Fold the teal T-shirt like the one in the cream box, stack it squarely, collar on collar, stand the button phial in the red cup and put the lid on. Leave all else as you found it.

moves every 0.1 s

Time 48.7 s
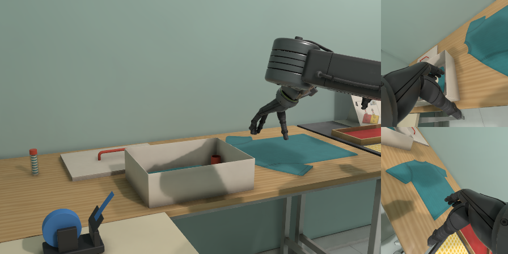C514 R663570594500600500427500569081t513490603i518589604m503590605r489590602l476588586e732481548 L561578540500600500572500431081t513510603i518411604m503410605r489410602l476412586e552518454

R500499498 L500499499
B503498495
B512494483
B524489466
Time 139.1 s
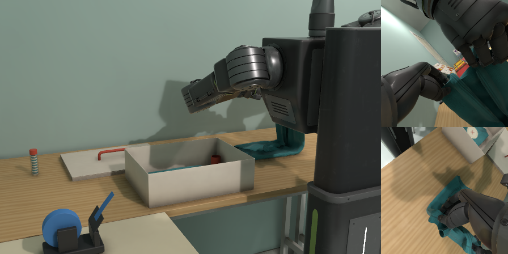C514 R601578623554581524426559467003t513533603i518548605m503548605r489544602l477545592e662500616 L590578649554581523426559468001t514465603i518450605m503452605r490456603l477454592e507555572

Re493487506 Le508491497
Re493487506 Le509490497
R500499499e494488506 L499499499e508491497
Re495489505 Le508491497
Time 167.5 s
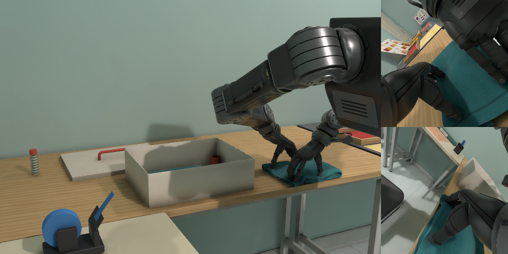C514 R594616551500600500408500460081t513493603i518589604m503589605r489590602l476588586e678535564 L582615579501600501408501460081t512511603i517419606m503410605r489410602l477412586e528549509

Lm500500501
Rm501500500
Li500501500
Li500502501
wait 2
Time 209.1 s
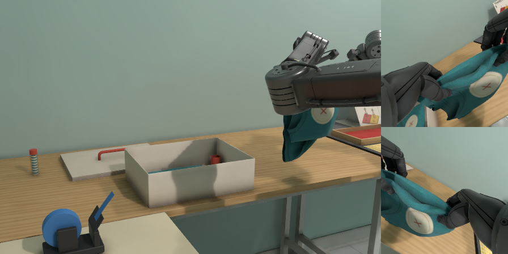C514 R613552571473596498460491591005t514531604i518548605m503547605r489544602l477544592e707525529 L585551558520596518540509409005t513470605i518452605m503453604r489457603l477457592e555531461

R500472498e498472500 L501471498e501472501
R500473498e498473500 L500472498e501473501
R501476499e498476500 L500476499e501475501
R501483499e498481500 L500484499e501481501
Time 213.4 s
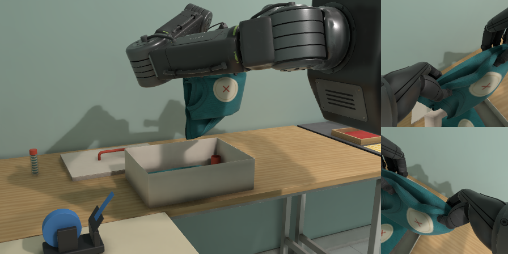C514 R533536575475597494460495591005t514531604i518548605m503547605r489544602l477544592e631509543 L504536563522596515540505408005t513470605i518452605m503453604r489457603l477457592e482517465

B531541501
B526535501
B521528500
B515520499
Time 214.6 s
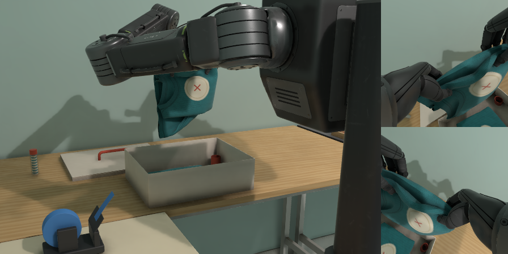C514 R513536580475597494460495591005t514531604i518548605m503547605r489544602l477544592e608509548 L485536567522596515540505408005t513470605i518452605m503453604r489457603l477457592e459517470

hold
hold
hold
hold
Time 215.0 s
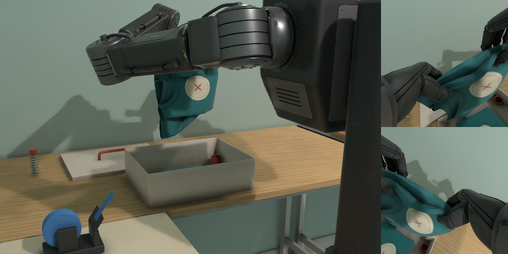C514 R514536580475597494460495591005t514531604i518548605m503547605r489544602l477544592e609509548 L485536567522596515540505409005t513470605i518452605m503453604r489457603l477457592e459517470

hold
hold
hold
hold
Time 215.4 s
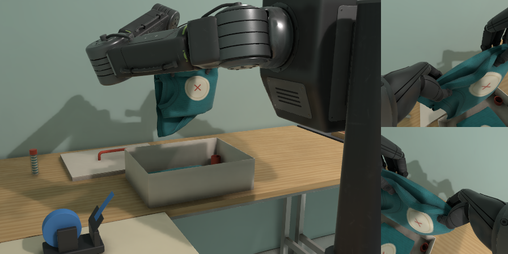C514 R514536580475597494460495591005t514531604i518548605m503547605r489544602l477544592e609509548 L485536567522596515540505408005t513470605i518452605m503453604r489457603l477457592e459517470

hold
hold
hold
hold
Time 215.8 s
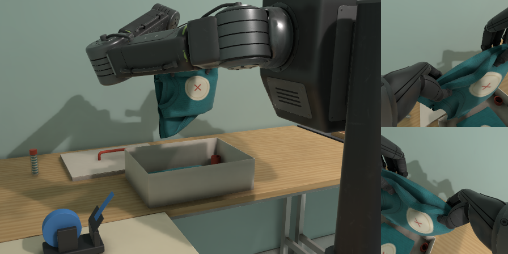C514 R514536580475597494460495591005t514531604i518548605m503547605r489544602l477544592e609509548 L485536567522596515540505408005t513470605i518452605m503453604r489457603l477457592e459517470

hold
hold
hold
hold
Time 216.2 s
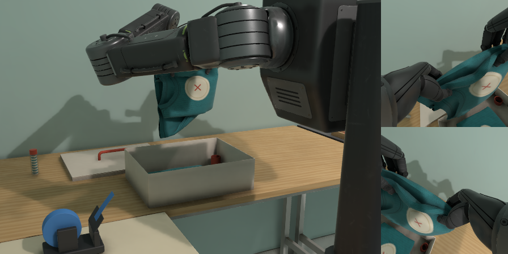C514 R514536580475597494460495591005t514531604i518548605m503547605r489544602l477544592e609509548 L485536567522596515540505408005t513470605i518452605m503453604r489457603l477457592e459517470

hold
hold
hold
hold
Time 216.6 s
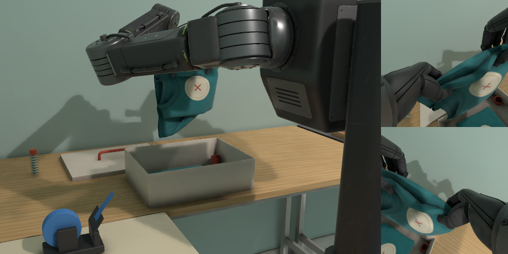C514 R514536580475597494460495591005t514531604i518548605m503547605r489544602l477544592e609509548 L485536567522596515540505408005t513470605i518452605m503453604r489457603l477457592e459517470

hold
hold
hold
hold
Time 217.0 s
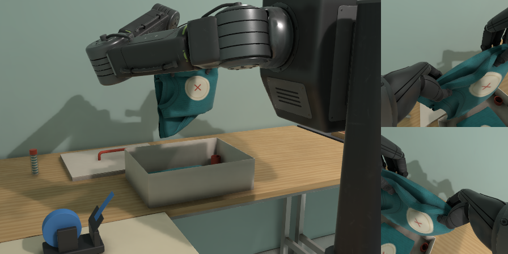C514 R514536580475597494460495591005t514531604i518548605m503547605r489544602l477544592e609509548 L485536567522596515540505408005t513470605i518452605m503453604r489457603l477457592e459517470

R499501495499500500500 L500501495499500500500
R498503491e497496500 L498503491e496497495
R497505486498500499500e497494500 L497505487498500499500e493495490
R497506484498500499500e496493500 L495506484498500499500e492493489
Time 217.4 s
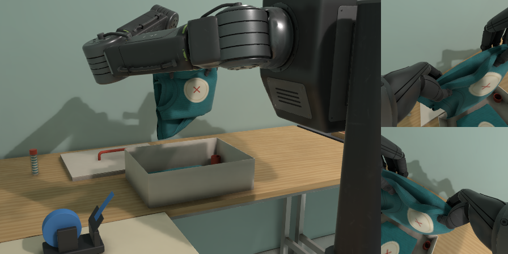C514 R513537577475597493460496591005t514531604i518548605m503547605r489544602l477544592e608509548 L484537564522597514540504408005t513470605i518452605m503453604r489457603l477457592e458516468

R496507483497500499500e494491500 L495507483497500499500
R496509483497500499500e495490500 L495508482497500499500
R496511482496500499500 L496510482496500498500
R496511481496500499500 L496512481496500498500
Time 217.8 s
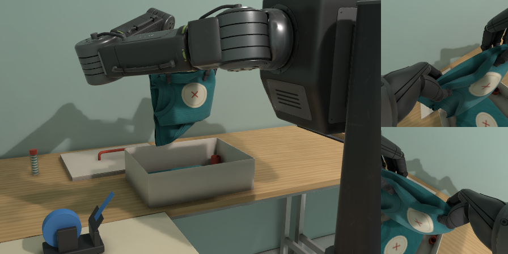C514 R511541571476597489460500592005t514531604i518548605m503547605r489544602l477544592e607506548 L483540558524597510540500408005t513470605i518452605m503453604r489457603l477457592e455516464

R497513480496500498500e494498499 L497513480496500498500
R497515480496500498500e494496499 L497515480496500498500
R498516480497500498500e495496499 L498516480496500499500
R499518481497500499500 L498518481496500499500
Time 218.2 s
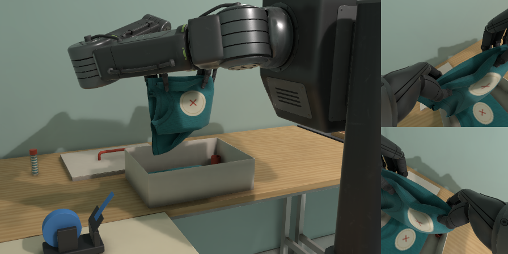C514 R510546564478597485460505591005t514531604i518548605m503547605r489544602l477544592e606505548 L481546552526596506540495409005t513470605i518452605m503453604r489457603l477457592e453517458

R499520482497500499500 L499520481497500499500
R500522482497500499500 L499521482497500499500
R501522482497500499500 L500523482497500499500
R502522483497500499500 L501522483497500499500
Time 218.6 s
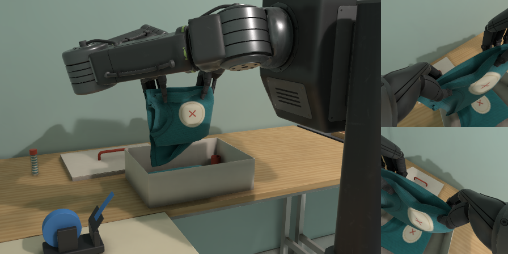C514 R509554558479596482460508591005t514531604i518548605m503547605r489544602l477544592e605508548 L481554546527596503540492409005t513470605i518452605m503453604r489457603l477457592e452520453

R504521483 L504522484
R505521484 L506521485
R507520485 L507520485
R507519485 L507518485499500500500
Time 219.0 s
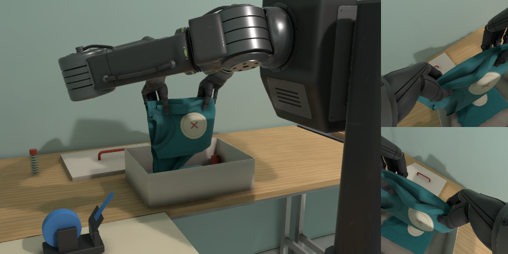C514 R511561553480596481460510591005t514531604i518548605m503547605r489544602l477544592e605512547 L482561541527596502540490409005t513470605i518452605m503453604r489457603l477457592e451522448

R508517485 L507516485
R507515486 L507515485
R507513486e503504500 L507513486
R507511487 L507511487
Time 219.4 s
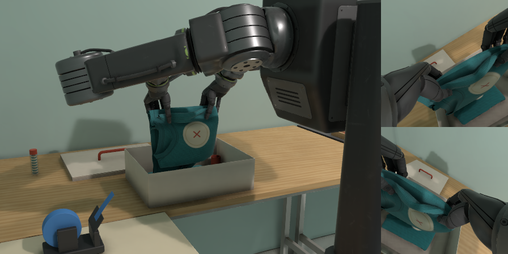C514 R513566548480596481460510591005t514531604i518548605m503547605r489544602l477544592e606515547 L484566536527596501540490409005t513470605i518452605m503453604r489457603l477457592e450524444

R507509487 L506509488
R506508489 L507508489
L505505492
R503502496
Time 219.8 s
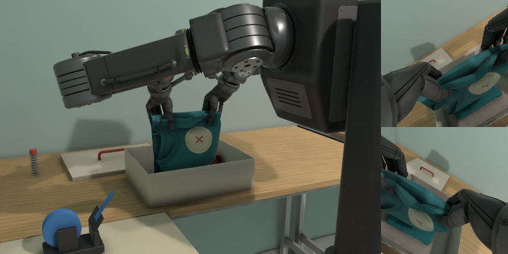C514 R514569545480596481460510591005t514531604i518548605m503547605r489544602l477544592e607517547 L486569533527596501540490409005t513470605i518452605m503453604r489457603l477457592e450525442

hold
hold
hold
hold
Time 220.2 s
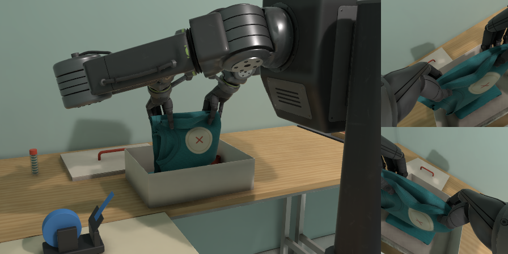C514 R514569545480596481460510591005t514531604i518548605m503547605r489544602l477544592e607517547 L486569532527596501540490409005t513470605i518452605m503453604r489457603l477457592e450525442

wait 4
R502500497 L502500497
R503502494 L503501494
R504503492 L504503492
R505504491 L505504491
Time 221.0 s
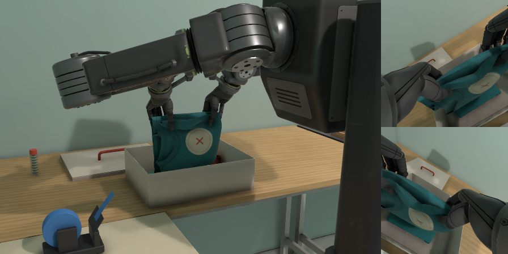C514 R515570543480596481460510591005t514531604i518548605m503547605r489544602l477544592e607517547 L486570531528596501540490409005t513470605i518452605m503453604r489457603l477457592e450525440

R505505490e500500500 L505505490
R505507490499500499500e498497500 L505506490
R505507489e497496500 L505507489500500499500
R506508489e498497500 L505508489
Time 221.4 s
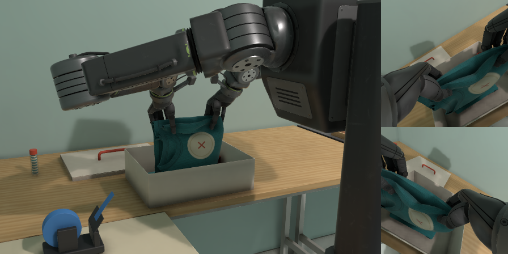C514 R516572540481596480460511591005t514531604i518548605m503547605r489544602l477544592e607517547 L488572528528596501540490409005t513470605i518452605m503453604r489457603l477457592e450525438

R506510488 L506510488
R506511489 L506511488
R506512490 L506512489
R505513492 L504513492
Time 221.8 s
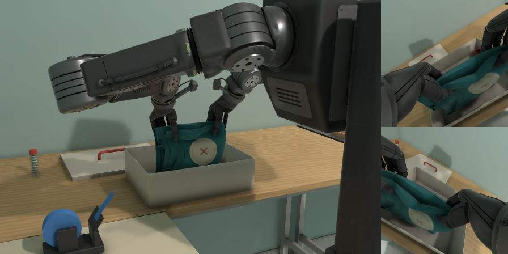C514 R518576537481596480460511591005t514531604i518548605m503547605r489544602l477544592e607518547 L489576524528596501540490409005t513470605i518452605m503453604r489457603l477457592e450526435

R503514497499500500500 L502514497498501500500
R500515502497500499500e498504499 L500515503497500499500
R498513507496500499500 L498513508496500498500
R497511510496500498500 L497510510496500498500
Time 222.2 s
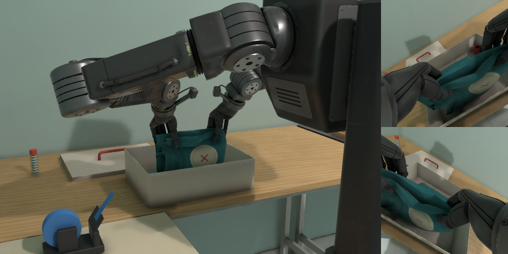C514 R517581537482596478460514591005t514531604i518548605m503547605r489544602l477544592e607520546 L489581524529596498540486409005t513470605i518452605m503453604r489457603l477457592e451528436

R497508511496500498500 L497507511496500499500
R496506511496500499500 L496506511496500499500
R496504512496500499500 L496505511496500499500e502500515
R496504512496500499500e497507498 L496504512497500499500
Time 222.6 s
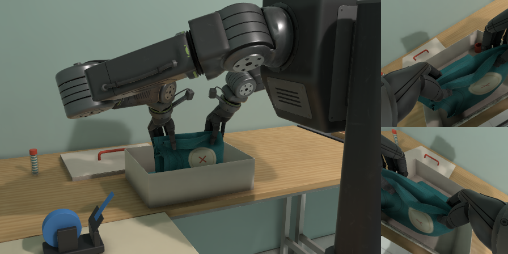C514 R516584541484595473460519590005t514531604i518548605m503547605r489544602l477544592e606521546 L487584528531595494539481410005t513470605i518452605m503453604r489457603l477457592e451529441

R496503512497500499500 L496503512497500499500
R496502511497500499500 L497501511497500499500
R497501510497500499500 L497501510497500499500
R498500509498500499500 L497500509498500499500
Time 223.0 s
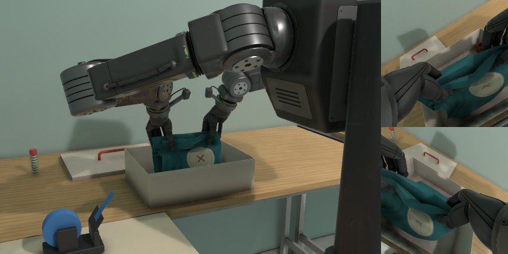C514 R514585545485594469461523589005t514531604i518548605m503547605r489544602l477544592e604522546 L486585532533594490539477411005t513470605i518452605m503453604r489457603l477457592e452529445

R499500506
Rt500514495
L501499500
R501499499l500499500
Rm501497499
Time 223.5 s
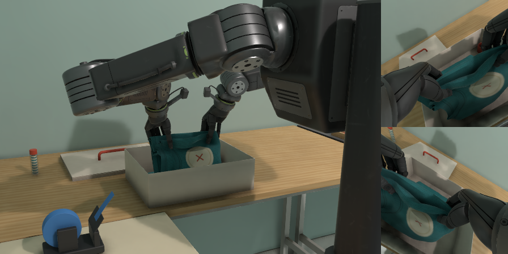C514 R513585546486594468461524589005t514531604i518548605m503547605r489544602l477544592e604522545 L485585534533594489539476411005t513470605i518452605m503453604r489457603l477457592e453530446

hold
R501500501r500498500 L500500501499500500500
R499501504499500500500 L499501504
R498502508498500499500 L498502507498500499500
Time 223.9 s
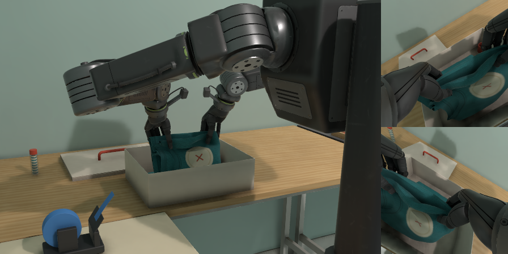C514 R513585547486594468461525589005t514531604i518548605m504547605r489543603l477543592e603522545 L485585535534594488539475411005t513470605i518452605m503453604r489457603l477457592e453530447

R497503510497500499500i499491497 L497503510498500499500
R496504511497500499500 L496504512497500499500
R496506512497500499500 L496505513497500499500
R496507514497500499500m500497499 L495507513496499499500
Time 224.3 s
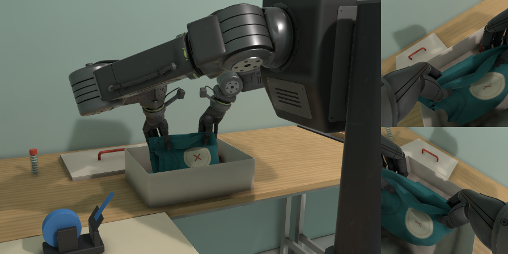C514 R511587551488592464461529588004t514531604i517548605m504547605r489543603l477543592e601523545 L483587539535592485538471412005t513470605i518452605m503453604r489457603l477457592e454531451

R495508514497500499500 L495508514496499499500
R495509514496500499500 L495509514496500499500
R495510514496501499500 L495510514496500499500
R495511513497501499500 L495511513497500499500
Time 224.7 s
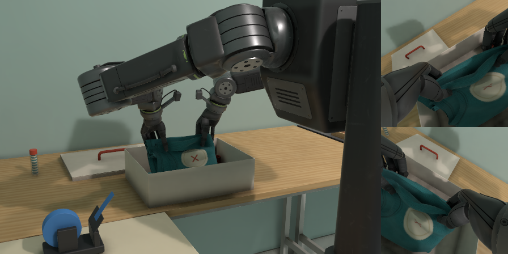C514 R509590556489591459462534586004t514531604i517548605m504547605r489543603l477543592e597525543 L481591544537591480538466414005t513470605i518452605m503453604r489457602l477457592e457532457

R496511513497500499500 L495512513497500499500
R496512512498500499500 L495512512
R496513512498500499500 L496513511498500499500
R496513511498500499500 L497513510498500499500
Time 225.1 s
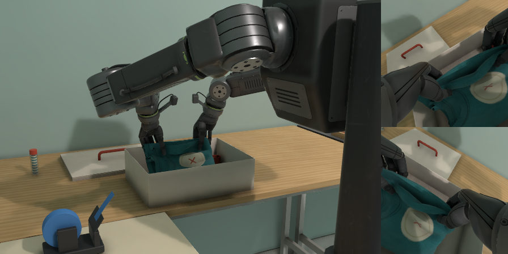C514 R507595560491590457463537585004t514531604i517548605m504547605r489543603l477543592e593528541 L479595548538590477537463415005t513470605i518452605m503453604r489457603l477457592e460534463

R497513510 L497513509498499500500
R498513508498500499500 L497513508498500500500
R498513507 L498512507498500500500
R499511506 L498511506
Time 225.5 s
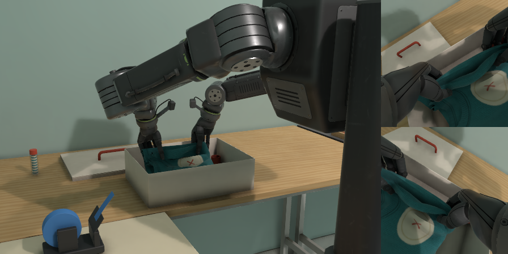C514 R506600563492589454463540584004t514531604i517548605m504547605r489543603l477543592e588530537 L478600551539589475537460416005t513470605i518452605m503453604r489457603l477457592e464536467

R499510504499500500500 L499510505499500500500
R500508503 L499507503
L501504502
hold
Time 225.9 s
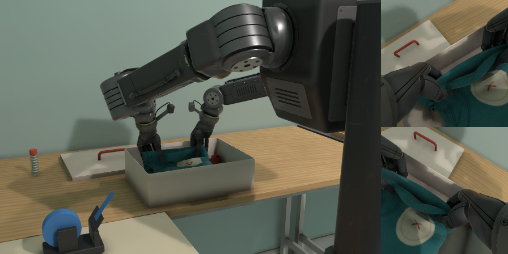C514 R505602565492588453463541583004t514531604i517548605m504547605r489543603l477543592e584532535 L477602552539588474537459416005t513470605i518452605m503453604r489457603l477457592e466537469

hold
L501499499
hold
hold
hold
hold
R502498499
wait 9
R502500500 L500500501
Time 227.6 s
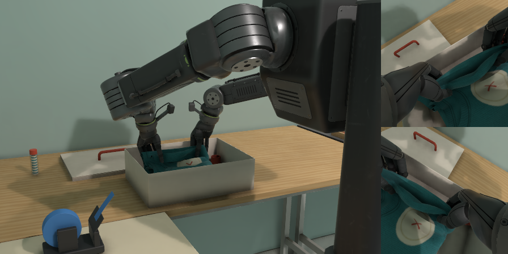C514 R505602565492588454463541584004t514531604i517548605m504547605r489543603l477543592e584532535 L477603552539588475537460416005t513470605i518452605m503453604r489457603l477457592e466537470

R501501502500501500500 L500501502
R500503503 L499502504499500499500
R500503503 L500502504
R500502502 L500501503
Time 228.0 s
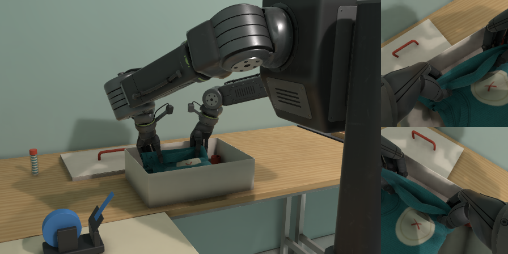C514 R505604566492588454464541584004t514531604i517548605m504547605r489543603l477543592e583533534 L476604554540588474536458417005t513470605i518452605m503453604r489457603l477457592e468537471

R501500501
hold
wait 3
Ri500491497 L501499499t501484494
Rt500510497i500494498m500499499r500502500l500503500 Lt500489496i500506498m501501500r500499500l499497500
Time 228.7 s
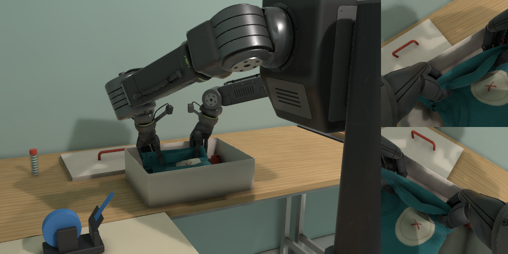C514 R505604566492588454464541584005t514530604i517548605m504547605r489543603l477544592e582533533 L476604554540588474536458417005t513470605i518452605m503453604r489457603l477457592e468537472

Rt499502499i501500499m499503500r500507500l500507500 Lt500497498i500500499m500497500r500494500l499493500
Rt499496500i500504500m499506500r500509500l500509500 Lt499503500i500496500m500495501r500491500l500489500
Rt499495500i500505500r500507499 Lt499503500i500495500m500495501r501493499l501494500
Rm500503500r500504500l500505500 Lt499503500l500495500
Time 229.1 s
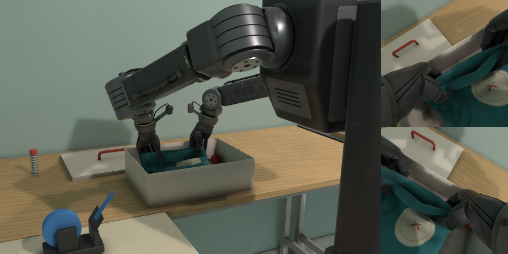C514 R505604566492588454464541584014t513526604i517552605m503552605r489552602l477553592e582533533 L476604554540588474536458417013t513474605i518448605m503448605r489448602l477447592e468537472

Ll500498500
hold
Rt500497500i500503500m500503500r500504500l500504500 Lt500502500i500498500m500498500r500497500l500497500
R502496499501500500500t500496500m500504500l500504500 L501496499502499501500t500503500i500497500m500496500r500496500l500496500
R501493500503500501500t500497500 L501494500503499502500t500503500
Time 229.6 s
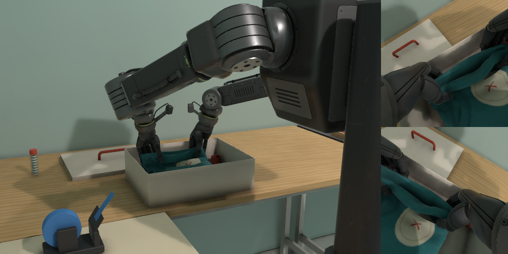C514 R505604566492588454464540584020t513523604i517555605m503555605r489555602l476557592e582533533 L476603554540588474537459417018t512476604i518445605m503445606r490445602l477443592e468537472

R501490500504500501500r500502500 L501491500504500502500l500498500
R500489500505499502500 L501490500505500502500
R500488501506499502500e506492507 L501489501506500503500
R500488503506499503500e506491507 L500488502506500503500
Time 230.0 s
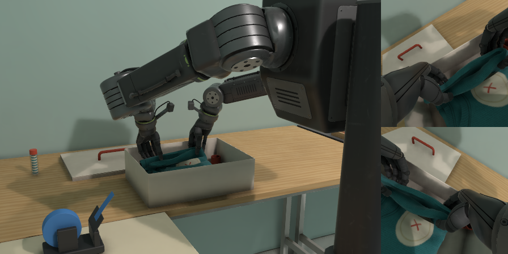C514 R504600567490591459462535586022t513522604i517556605m503557605r489557602l476558592e585531536 L476601555538590479538465415022t512478604i518444605m503443606r490443602l477441592e466537469

R500488504506500503500 L499488504507500503500
R499488505507500503500 L499488506507500503500e496494498
R499487505507500503500 L498487506508500503500
R499486506508500504500 L498486506508500503500
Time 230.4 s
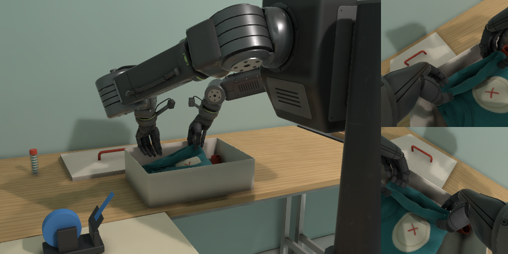C514 R503597569488593466461527588022t513522604i517556605m503557605r489557602l476558592e587528538 L475597557534593487539473412022t512478604i518444605m503443606r490443602l477441592e464535467

R499484506508500504500 L499484506508500503500
R499481504508500504500 L499482505508500504500
R500479503507500503500 L499479504507500504500
R500477502507500503500 L500477503507500503500
